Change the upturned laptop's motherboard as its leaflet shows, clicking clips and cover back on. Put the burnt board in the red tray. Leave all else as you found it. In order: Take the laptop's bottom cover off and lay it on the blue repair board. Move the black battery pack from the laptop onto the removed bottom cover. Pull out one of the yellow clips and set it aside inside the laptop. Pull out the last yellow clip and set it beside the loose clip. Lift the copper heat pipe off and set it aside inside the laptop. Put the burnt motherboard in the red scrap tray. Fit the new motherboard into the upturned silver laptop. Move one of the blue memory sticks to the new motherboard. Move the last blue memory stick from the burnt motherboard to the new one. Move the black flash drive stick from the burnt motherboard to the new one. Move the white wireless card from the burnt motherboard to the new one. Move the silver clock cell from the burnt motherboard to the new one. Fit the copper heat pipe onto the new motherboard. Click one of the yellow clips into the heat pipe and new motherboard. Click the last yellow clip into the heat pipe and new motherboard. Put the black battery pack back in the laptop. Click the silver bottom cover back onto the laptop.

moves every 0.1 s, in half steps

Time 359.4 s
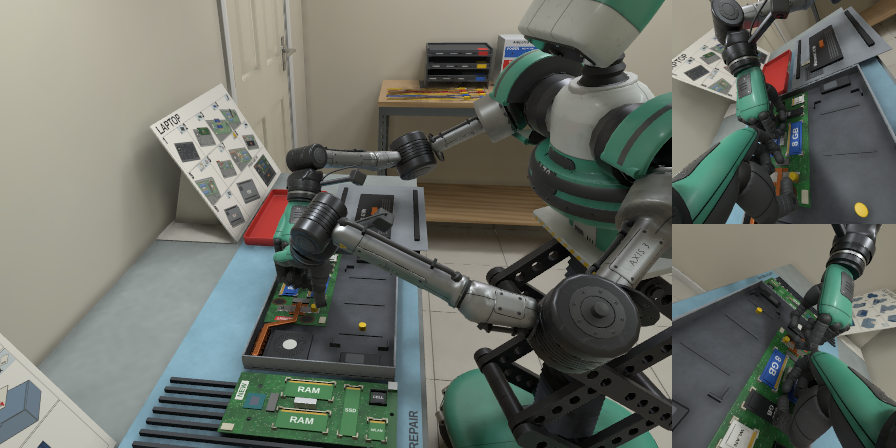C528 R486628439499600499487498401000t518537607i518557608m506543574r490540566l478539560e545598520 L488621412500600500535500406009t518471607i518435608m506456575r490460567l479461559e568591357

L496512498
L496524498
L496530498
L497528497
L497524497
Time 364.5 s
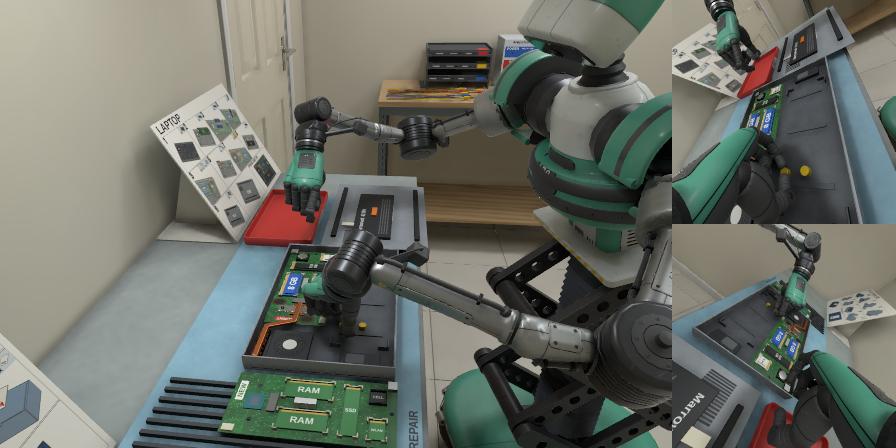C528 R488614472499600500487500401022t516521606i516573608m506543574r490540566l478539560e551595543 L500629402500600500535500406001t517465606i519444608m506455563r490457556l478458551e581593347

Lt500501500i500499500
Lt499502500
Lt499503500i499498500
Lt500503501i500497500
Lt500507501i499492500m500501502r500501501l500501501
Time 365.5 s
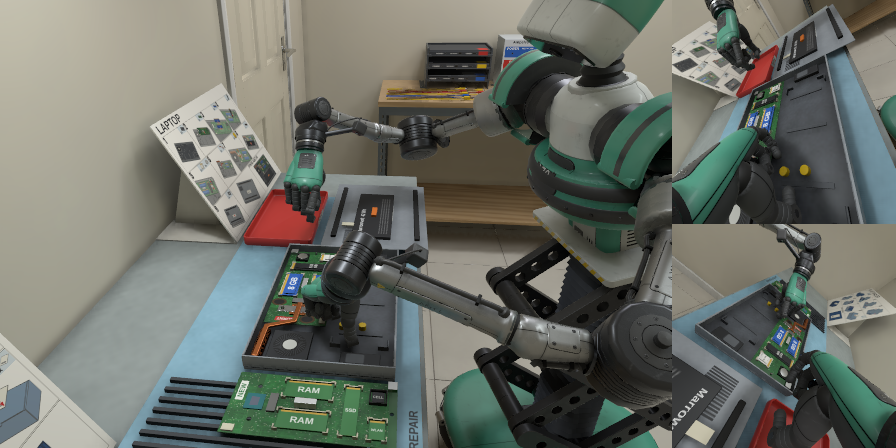C528 R488615473500600500487500401023t516520606i517574608m506543574r490540566l478539560e552595544 L500630402501600500535500406026t516482607i517426607m506456570r490459561l479460555e581594347

Lt500501500i500501501m500501504r500500505l500501504
Lt500496500i500503500
hold
L502502499t500495500
L500492500t500498500
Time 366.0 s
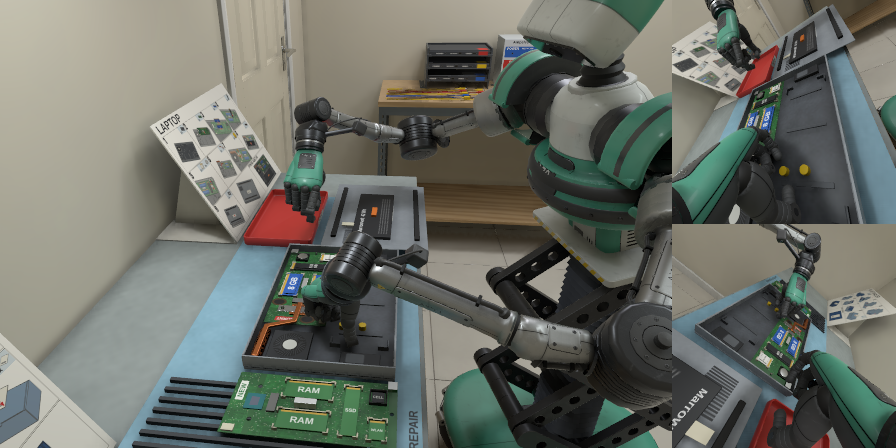C528 R488615473500600500487500401023t516520606i517574608m506543574r490540566l478539560e552595544 L500630402501600500535500406021t516480607i517430607m506457574r490459566l478461559e581594347

L500480500t500496499i501505499m500500499r500500499l501500499
L494464502500502500500t501491497i502510496m500500497r500500497l501500497
L486458501t501488496i502512495
L467462501500504500500t502487496i502512496m500500497r500500497
L446470500500506500500t500501502i499497504m500500502r500500503l500500503
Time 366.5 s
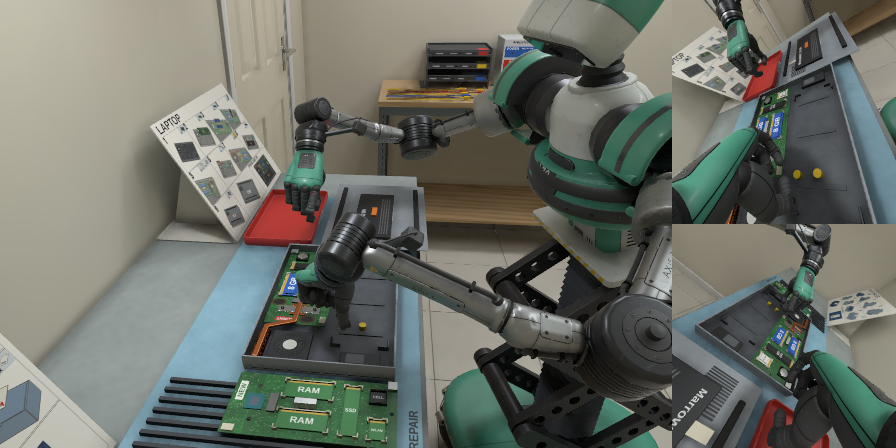C528 R488615473500600500487500401023t516520606i517574608m506543574r490540566l478539560e552595544 L497622402501600500534500406003t517467603i519442603m506457571r490460563l479461557e577591349

L426482503498508501500t500504503m500500503r500500503l500500503
L416492504500506503500i499497504
L426498503500506503500t500497499i501506498m500500499r500500498l500499499
L440502502t500497500i500501500m500500501r500500501l500499500
L457508501498504501500t500496499i500503499m500500499r500500499
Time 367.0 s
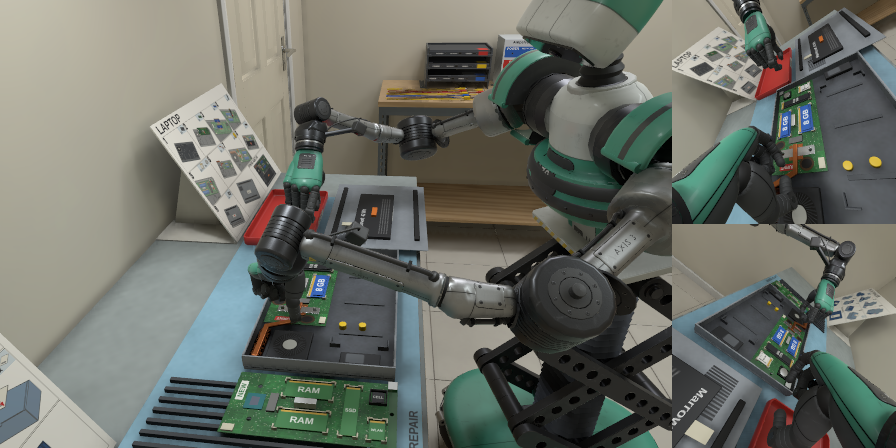C528 R488615473500600500487500401023t516520606i517574608m506543574r490540566l478539560e552595544 L479620402500600501528500404004t517468605i519441606m506457573r490460565l479461559e562586362

L472512500t500500501i499497501m500500501r500500501l500500501
L487508500
hold
L500500500i500499501
hold
hold
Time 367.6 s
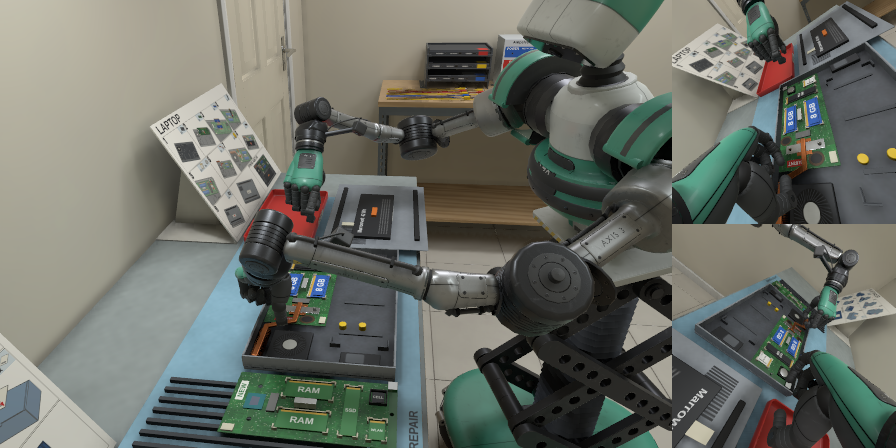C528 R488615473500600500487500401023t516520606i517574608m506543574r490540566l478539560e552595544 L475622402500600500527500404005t517468606i518438608m507457574r490460566l478461560e559585366

hold
hold
L503498500
L503496500
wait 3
L501510502
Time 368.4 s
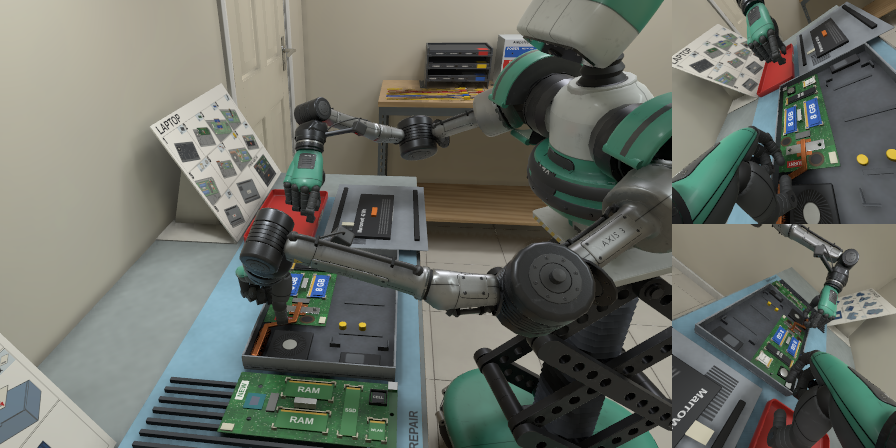C528 R488615473500600500487500401023t516520606i517574608m506543574r490540566l478539560e552595544 L475622402500600500527500404005t517468606i518438608m507457574r490460566l478461560e559585366

L501522502
L503528500
L500526500
L500522500
L500518500
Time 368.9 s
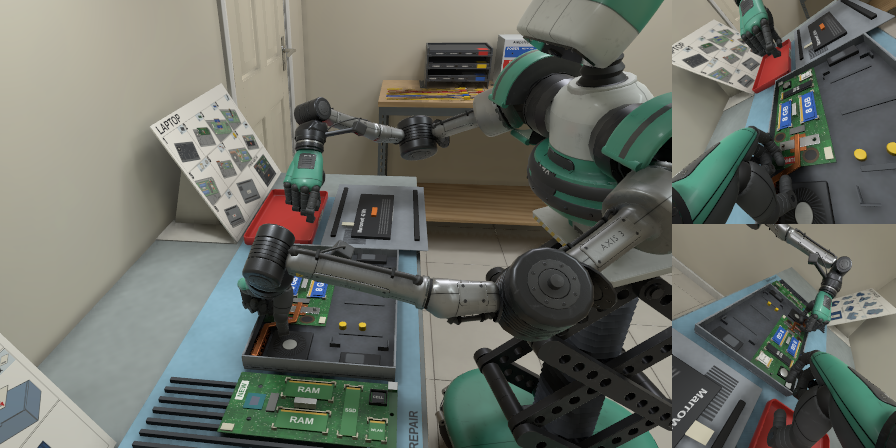C528 R488615473500600500487500401023t516520606i517574608m506543574r490540566l478539560e552595544 L475628403500600500527500404005t517468606i518438608m506457574r490460566l478461560e560587367

hold
hold
Lt500498501i500503500
Lt500496501i500505500
Li500505500
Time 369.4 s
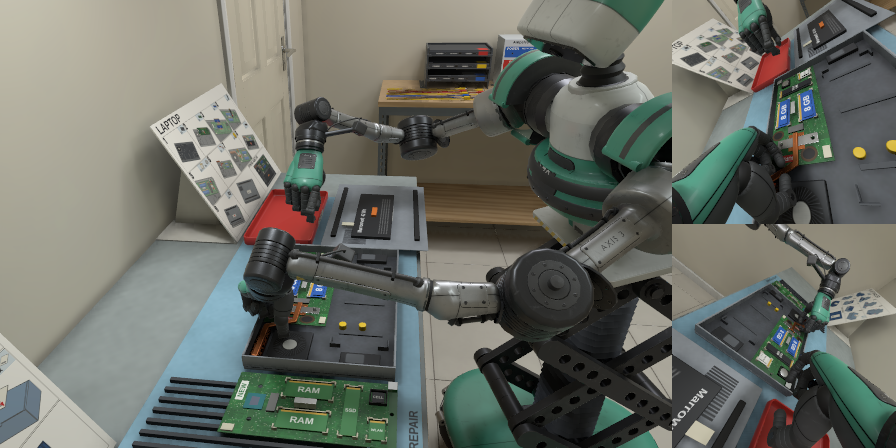C528 R488615473500600500487500401023t516520606i517574608m506543574r490540566l478539560e552595544 L475629402500600500528500404001t517465606i518441608m507457574r490460566l478461560e560588367

Lt500497501i501505500
Li501505500
Lt500501500i500502499
Lt501499498i501503497m500500498r500500498l501500498
Lt501496497i501505496m500500497r500500497
Lm500500497l501500497
Lt501495499i501506498m500500497r500500497
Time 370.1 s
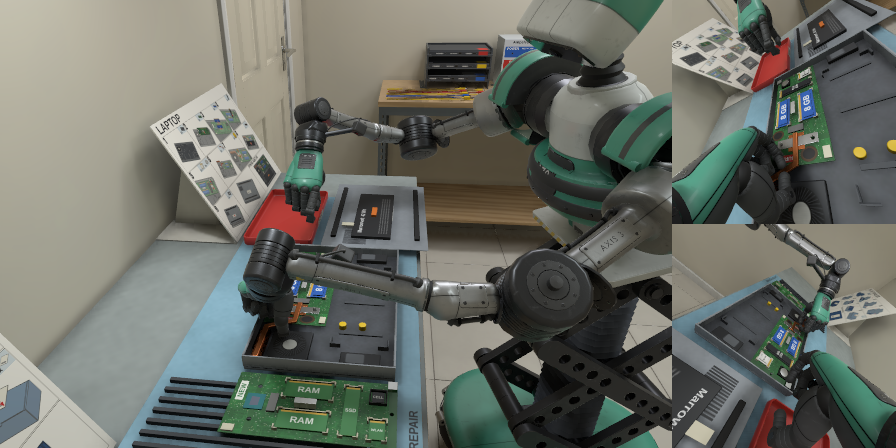C528 R488615473500600500487500401023t516520606i517574608m506543574r490540566l478539560e552595544 L475629403500600500528500404000t518464605i519445607m507457572r490460564l479461558e560588367

Lm500500497r500500497l500500498
Lm500500497l500500498
Lt500495498m500500497r500500497l500500498
hold
L502490499m500500497r500499497l500499498
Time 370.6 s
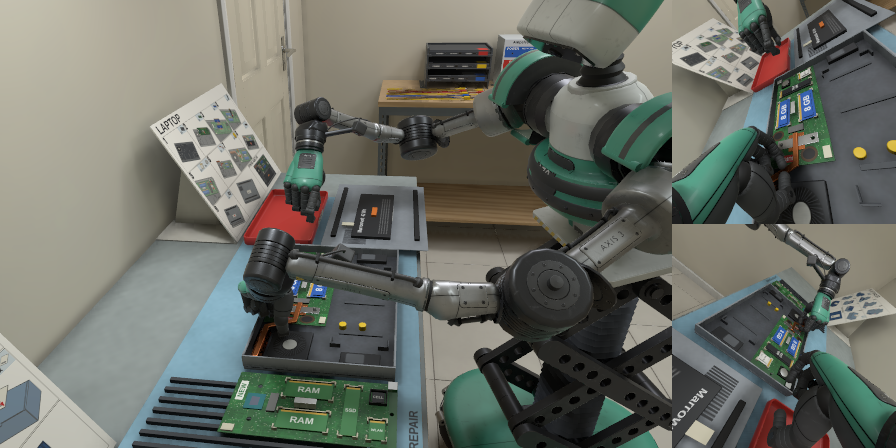C528 R488615473500600500487500401023t516520606i517574608m506543574r490540566l478539560e552595544 L475629403500600500528500404000t518464605i519445608m507457567r490460559l479460554e560588367

L502476499
L500462500
L504456502t501495498i501506496m500499498r499499498l500499498e501482489
L523456515498498501500
L546460532
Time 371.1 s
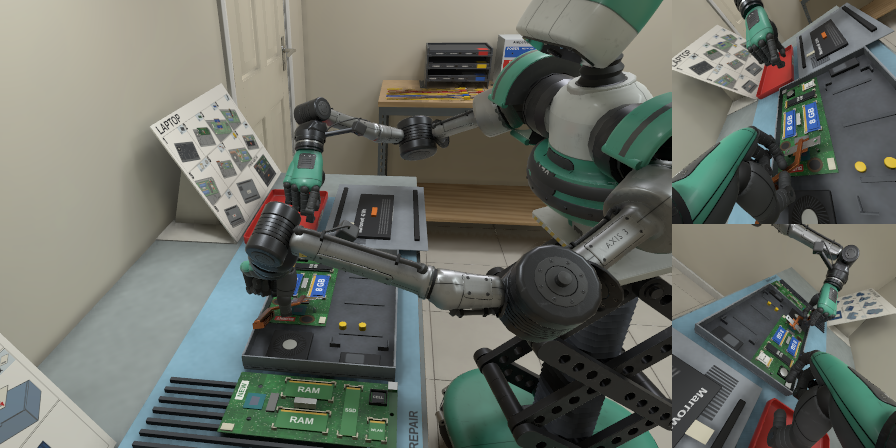C528 R488615473500600500487500401023t516520606i517574608m506543574r490540566l478539560e552595544 L478620405500600499528499404000t518463605i520445608m507456564r490458556l478459551e560585364

L570476554498496501500t500495498i500507497m500499499r500498499l500499499
L581486566498496501500
L586496572497496500500
L586502572497496500500
L584514569497494500500
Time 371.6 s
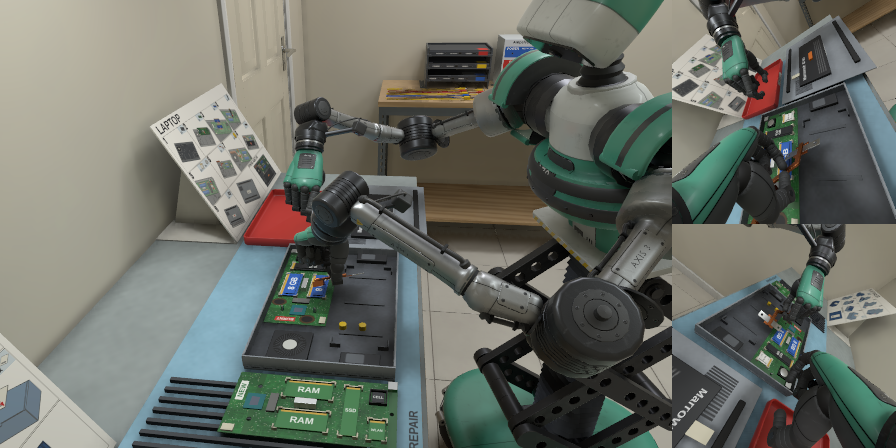C528 R488615473500600500487500401023t516520606i517574608m506543574r490540566l478539560e551595544 L498618422498600497532497405000t518463606i519446609m507455563r490457556l478458551e569591356

L576526562498496501500e526518484
L552536543500496500500
L528538521500498500500
L511534507
L504528502
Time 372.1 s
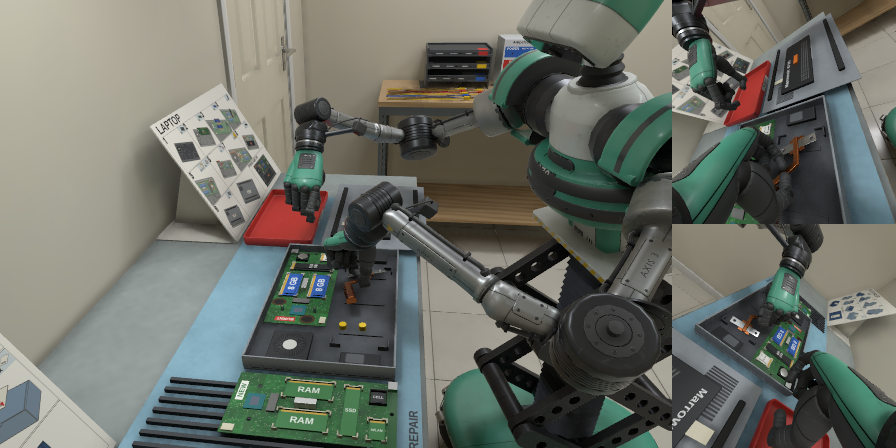C528 R488615473500600500487500401023t516520606i517574608m506543574r490540566l478539560e552595544 L508626430498600496534497406000t518465607i519446608m507455563r490457556l478458551e574595354

L500522500
L500520500t500495497i501504497
Lt500498499i500501499
L500508500t500500501i500499500
Lt500501501i500499501
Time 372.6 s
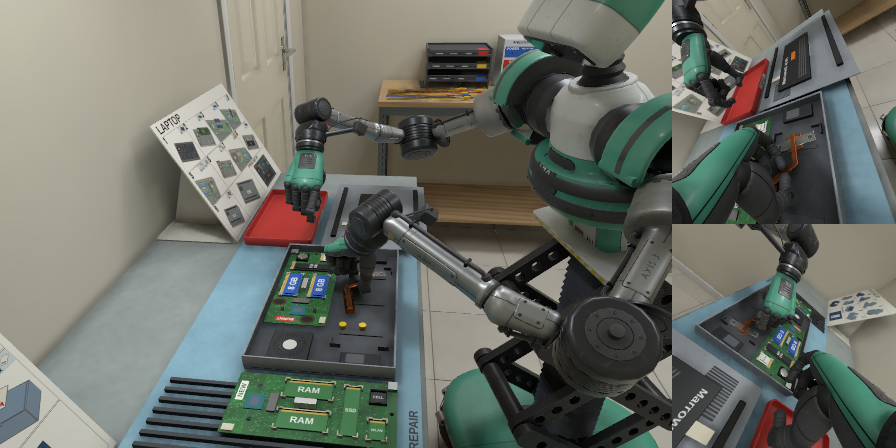C528 R488615473500600500487500401023t516520606i517574608m506543574r490540566l478539560e552595544 L508629430498600496534497406000t518466607i519446608m507455563r490457556l478458551e575597354

Lt500502501i499498501
Lt500502499i499498500
Lt500505499i499493499m500501502r500501501l500501501
Lt500504499m500501505r500501502l501503503
Lt500501500m500502507r500502506l501503504
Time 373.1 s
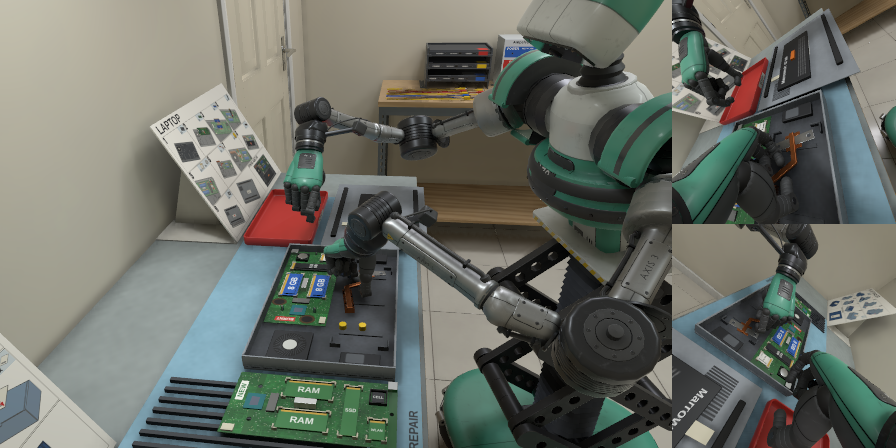C528 R488615473500600500487500401023t516520606i517574608m506543574r490540566l478539560e552595544 L507629430498600496534497406008t518471606i518438607m507456566r490458557l478460552e575597354

L500496500t500498500i500499500m500501507r500501504l501501505
L500486500t500497500m500500506r500502507l500500504
L499472498500498500500t500499500i500499500m500499505r500500504l500500505
L498458491500490500500m500500502
L495450481500482500500t500502500i500498500m500500501r500500502l500500502
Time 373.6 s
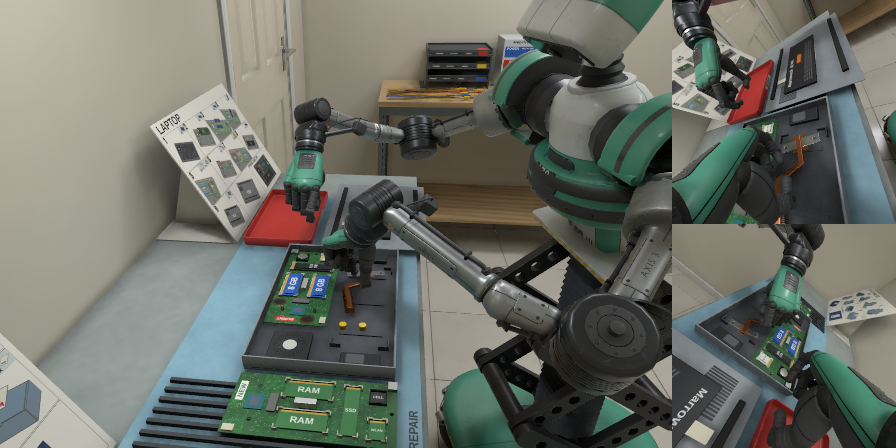C528 R488615473500600500487500401023t516520606i517574608m506543574r490540566l478539560e552595544 L507624429498600496536497407007t518469607i518437608m507456574r490459564l478461559e574595354

L490454462500472500500l501500501
R500500497 L481462441500464500500t500503500i500498500
R499500486 L475478425503460500500r500500501
R496500470 L471488413503460500500t499503500i499497500
R493498444 L469496401502460499500
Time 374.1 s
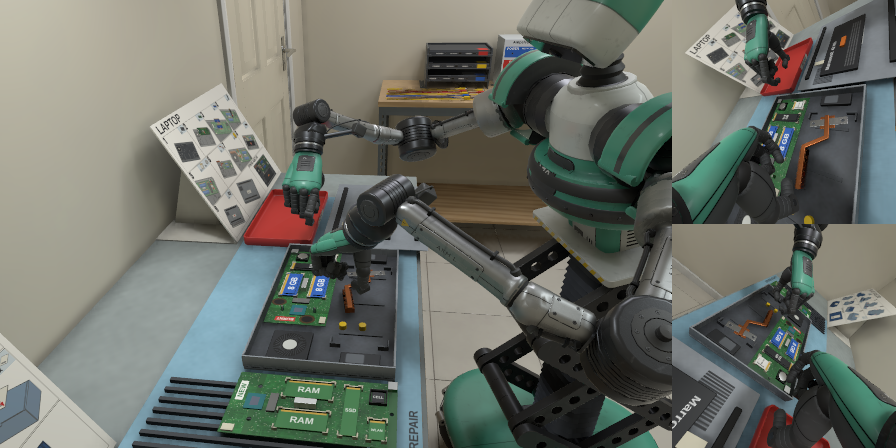C528 R488615469500600500487500401023t516520606i517574608m506543574r490540566l478539560e551595542 L502616411499600497565498424012t517472606i517434608m507457574r490460566l479461560e580591347

R491498422 L468498397500462500500t499502500i499497500
R489498406 L467500395501462502500t500502500
R487500398 L467500398501460502500t500503500i500498500
R489502394 L466502397500460500500t500503500i500498500e525480477
R487504395 L467502398500460500500t500503500i500498500
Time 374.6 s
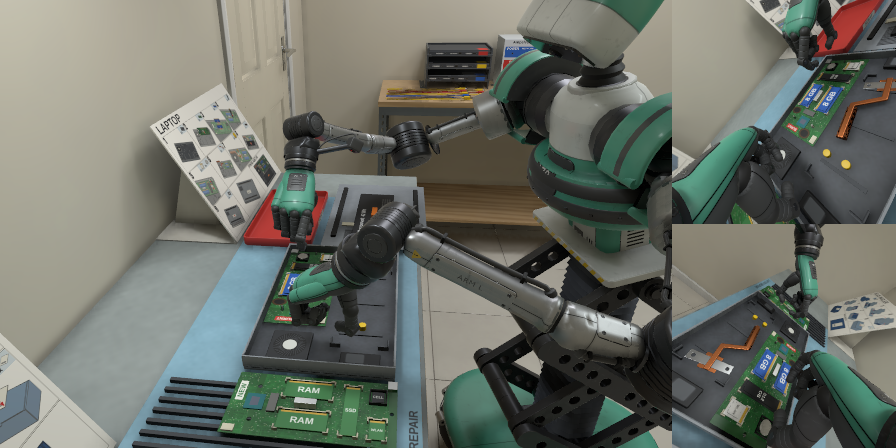C528 R485615444500600500487500401023t516520606i517574608m506543574r490540566l478539560e543593525 L494616385500600498587499450017t517476606i517430608m507457574r490460566l479461560e587587340

R487514405 L471502403501460502500i500497500
R489526419 L472506412501462502500t500502500
R494532448 L475516425500464500500t500502500i500497500
R498530476 L480526437500466500500t499503500i499498500
R499518493 L489532460500474500500
